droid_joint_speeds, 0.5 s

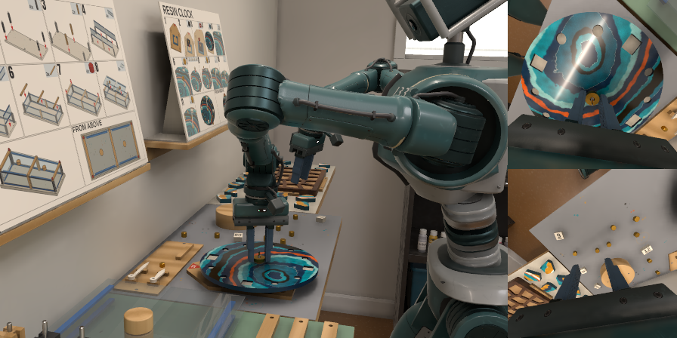R joints 118 69 -123 135 -99 77 -98, 356 -272 143, 19 -6 -98, 29 96 0, 45. L joints 102 23 -122 111 -89 60 -165, 383 78 51, 0 0 -100, 93 37 0, 24. Torso joints 440. Base. Camera 149 1116 482, 23 -95 -22, -97 -24 2

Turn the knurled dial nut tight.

[0.00, 0.00, 0.00, 0.00, 0.01, 0.00, 0.00, 0.59, 0.02, -0.01, -0.02, 0.01, 0.01, -0.02, 1.35, 0.64, -0.002, 0.000, 0.000, 0.000]
